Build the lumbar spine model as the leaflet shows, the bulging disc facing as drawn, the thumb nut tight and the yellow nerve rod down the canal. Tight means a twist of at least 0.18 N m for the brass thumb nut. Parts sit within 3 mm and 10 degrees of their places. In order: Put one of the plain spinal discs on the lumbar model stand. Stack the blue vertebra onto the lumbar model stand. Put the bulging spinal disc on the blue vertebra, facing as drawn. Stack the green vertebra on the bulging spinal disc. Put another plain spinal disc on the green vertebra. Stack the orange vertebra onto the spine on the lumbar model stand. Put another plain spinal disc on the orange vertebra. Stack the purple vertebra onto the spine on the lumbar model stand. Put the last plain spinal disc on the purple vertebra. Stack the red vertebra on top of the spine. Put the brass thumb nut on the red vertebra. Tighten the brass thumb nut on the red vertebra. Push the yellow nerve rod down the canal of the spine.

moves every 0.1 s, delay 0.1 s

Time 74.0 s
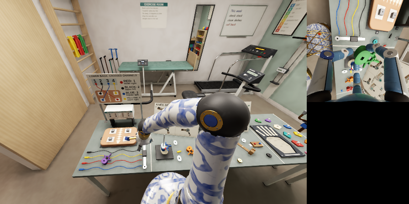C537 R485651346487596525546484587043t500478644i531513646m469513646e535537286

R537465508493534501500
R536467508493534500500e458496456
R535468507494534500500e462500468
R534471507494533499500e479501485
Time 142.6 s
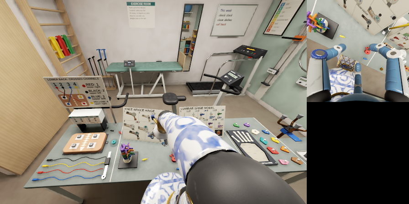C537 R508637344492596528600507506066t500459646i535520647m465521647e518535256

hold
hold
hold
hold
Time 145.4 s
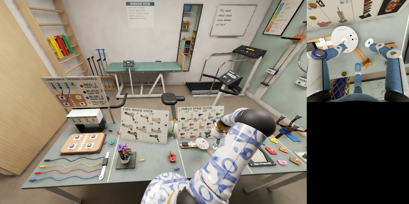C537 R622685367506599509578501437066t500459646i535520647m465521647e583569310

R524530507493508505500
R510523503494505504500
R501512502496502502500
R499504501
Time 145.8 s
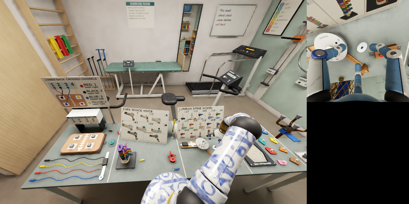C537 R628694369500600500572500431066t500459646i535520647m465521647e589583316

hold
hold
hold
hold
R501500500
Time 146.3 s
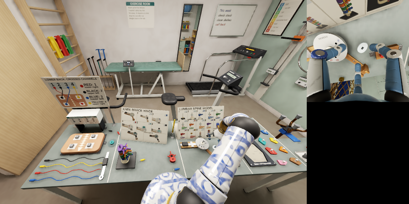C537 R628695369500600500573500431066t500459646i535520647m465521647e588583317

hold
hold
hold
R501508500500507500500
R502517501500513500500
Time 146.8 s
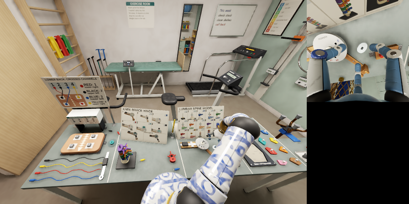C537 R628695369500600500572500431066t500459646i535520647m465521647e589584317

R502522501500515500500
R501521501501514500500
R501518500501509500500
R500514500500505500500
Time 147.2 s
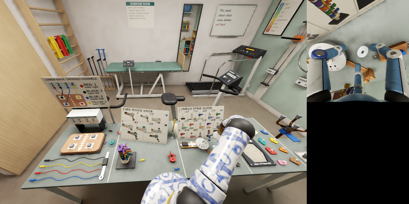C537 R629704369500600500556500417066t500459646i535520647m465521647e589589320

R500512500
R500511500
R500507500
hold
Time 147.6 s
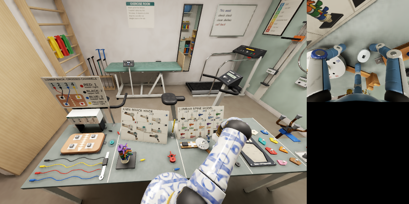C537 R629708369500600500554500416066t500459646i535520647m465521647e590592321

Ri501501500
Rm499500500
Rt500503500i497499500m502498500
Rt500508500i492496500m507496500
Rt500512500i490494500m510494500
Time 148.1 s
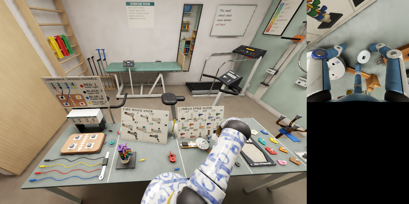C537 R629709369500600500554500416061t500462646i533520647m466520646e590593321

Rt500512500i490494500m510494500
Rt500512500i493495500
R500501500t500501500i497499499m502499499
Rt500500499i493497498m506497498
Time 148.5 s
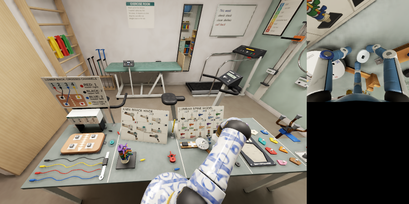C537 R629709369500600500554500416044t500475647i528515647m471516647e590592321

Rt500502498i489495496m511495496
Rt500505497i488494495m512494496
Rt500504498m512495496
hold
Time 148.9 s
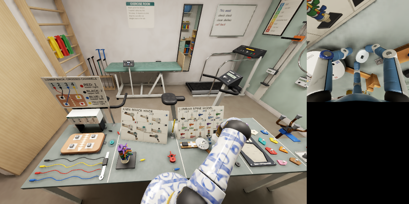C537 R629709369500600500554500416040t500477644i528512646m471513646e590593321

hold
hold
Ri489498497
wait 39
R500488500
R499475500501499500500e499481491
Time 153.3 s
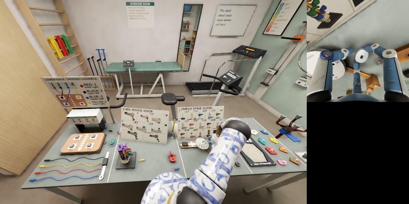C537 R629707369500600500554500416039t500478644i528511645m471512646e589591321

R495467499502496498500
R489465497504491497500
R478463496507483493500
R470461494509475490500
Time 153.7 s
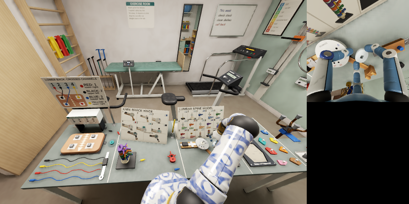C537 R625693368505600507565502424039t500478644i528511645m471512646e585576315

R463461494509471488500
R460462493508470487500
R456465493505469488500
R452468492503467489500
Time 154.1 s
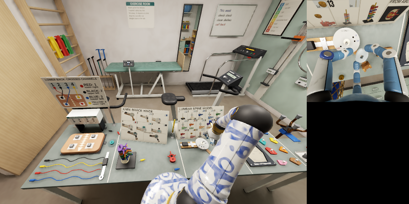C537 R609677367517596523591494458039t500478644i528511645m471512646e571555305

R449472492500466490500
R445476492497466492500
R443479492495466494500e479481476
R442481491495466495500e483484476
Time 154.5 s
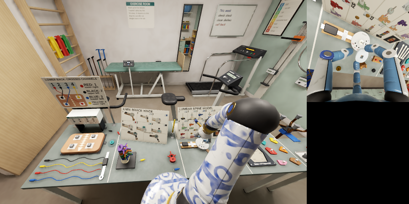C537 R586666364516594530598481506039t500478644i528511645m471512646e559544295

R443482491495466495500e483486477
R442483492495466495500e483488479
R442483493496466495500e482490479
R443482492497465495500e481491480
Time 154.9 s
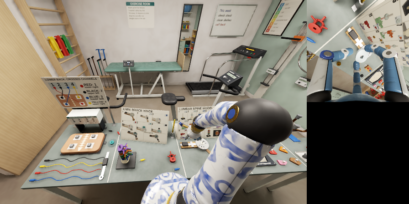C537 R562658360509595531581475553039t500478644i528511645m471512646e549539286

R443482492498465495500e479492481
R442483493498466495500e477493482
R442483493498466494500e474494484
R442484493498466494500e470496484
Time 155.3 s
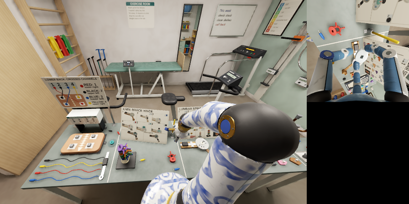C537 R537651357502595531543471585039t500478644i528511645m471512646e538535277

R442485493498465494500e471497487
R440487494497465494500e478499491
R438488495496465494500e498500502
R437490494495465494500e522502517
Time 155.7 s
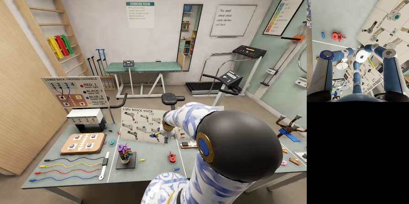C537 R513645354498596528494472596039t500478644i528511645m471512646e529535273

R437492493494465494500
R438492494494465493500
R437494494494465493500
R437494494494465494500
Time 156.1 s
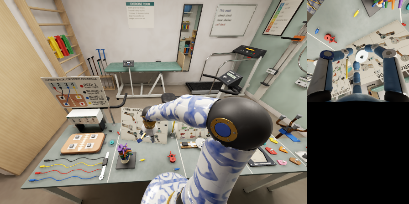C537 R487642351497598519445483582039t500478644i528511645m471512646e538538290

R438494493494465496500
R439494492494466497500e487526553
R440494492494466497500
R443495493494468498500
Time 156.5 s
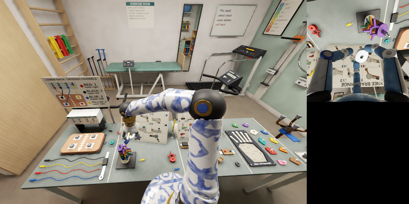C537 R461640347497600508412494547039t500478644i528511645m471512646e533548312

R454496494495474499500
R467497495497481500500
R482498497499490500500
hold
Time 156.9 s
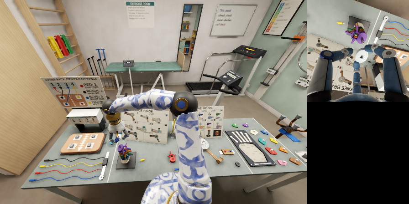C537 R447639345498600501402498520039t500478644i528511645m471512646e523556321

R500499500500500501500
R501499500500500501500
hold
hold
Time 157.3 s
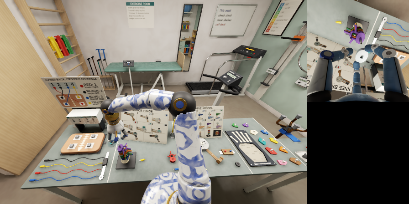C537 R447639345498600501402497519039t500478644i528511645m471512646e524556321

hold
hold
R502507494500499501500
R504515488500499502500
R505515488500499502500e506500501
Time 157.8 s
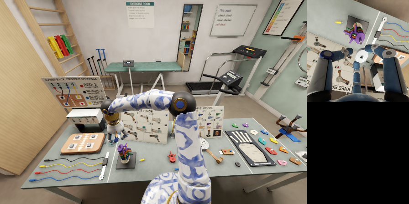C537 R447641344497600501402496519039t500478644i528511645m471512646e525555321

R503512492
R501509497
R500507499
R501506499
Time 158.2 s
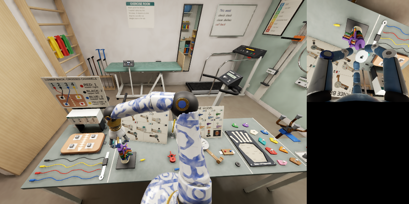C537 R448646341495600502402495518039t500478644i528511645m471512646e525556322

R501506500
R500505500
R500505500
R500503500
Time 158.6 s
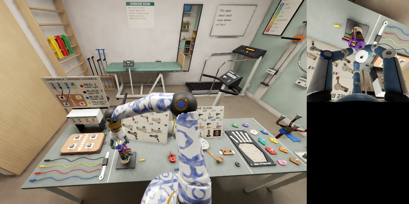C537 R448648341495600501402495518039t500478644i528511645m471512646e525557322

hold
hold
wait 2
R500505500
R500509500
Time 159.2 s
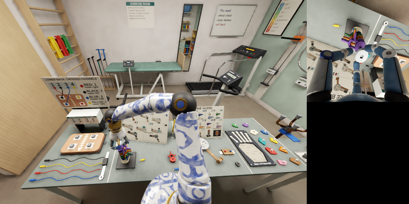C537 R448650341495600502402495518039t500478644i528511645m471512646e525557323

R500511500
R500511499
R500510499
R500509500
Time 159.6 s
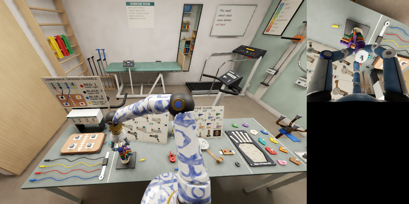C537 R448655341496600502402495518039t500478644i527511645m471512646e523559324

R500508500
R501507500
R501507500
R500507500
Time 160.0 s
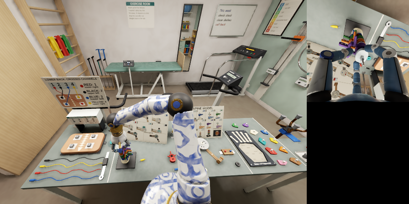C537 R448658341496600502402495518039t500478644i528511645m471512646e523560325

R500505500
hold
hold
hold
Rt500498501i491498498m510498498
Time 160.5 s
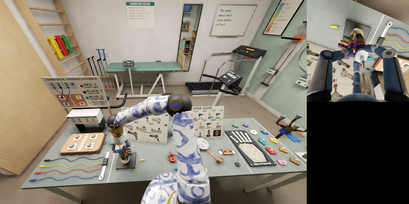C537 R448659341496600502402495518039t500478644i528511645m471512646e522560325

Rt500492502i497502500m504502500
Rt500486503i504506501m497505501
Rt500486502i506507501m495506501
Ri505508500m496507500
Ri503505500
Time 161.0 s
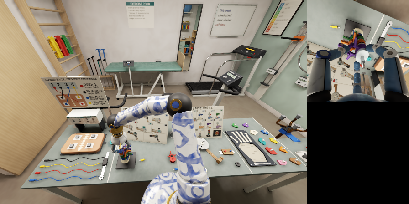C537 R448659341496600502402495518053t500466646i531515646m469515647e522560325

Ri501502500m499502500
hold
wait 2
R505490499
R510479498e515490492
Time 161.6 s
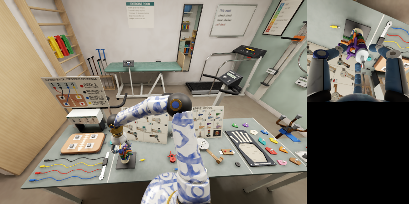C537 R448659341496600502402495518062t500462647i534520646m466520647e523559324

R520472496
R530472496501498500500t500497500i502501500m498501500
R542482498505489501500t500492500i506503500m494503500
R550494501510480502500t500493500e546481470
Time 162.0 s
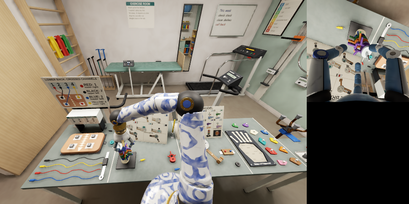C537 R456649340495600502402494517062t500461647i534520646m466520647e531554319

R553505504512474502500
R551512505512471501500
R550519506510468497500m499501500
R551523506508467494500
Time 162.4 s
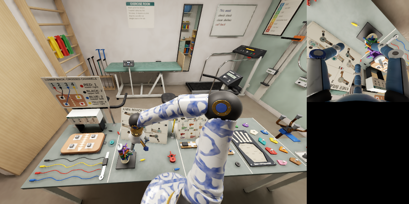C537 R479650342488598517403492476075t500454647i539523646m461522647e554548306

R550525508504467492500
R548526508501467490500
R546528508499468489500
R544530508497468489500e531529514
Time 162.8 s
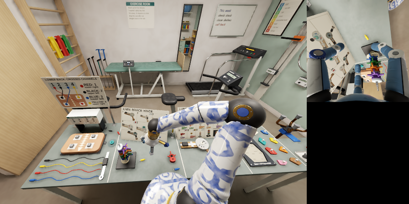C537 R500661345490598516426504433075t500454647i539523646m460523647e570557308

R543531508495468491500
R541532509494469492500
R539534508493469493500
R537535508492469495500
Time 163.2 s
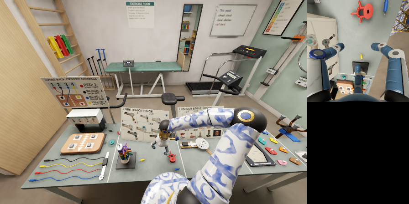C537 R516673347496600507459505409075t500454647i539523646m460523647e580567312

R536535508491470497500
R534533508491472498500e518536509
R527527506492477499500
R520519504494483499500
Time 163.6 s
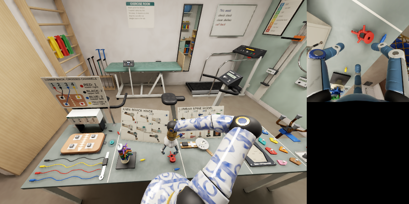C537 R533689350500600491506491401075t500454647i539523646m460523647e590585316

R510510502497491499500
hold
R500500500
hold
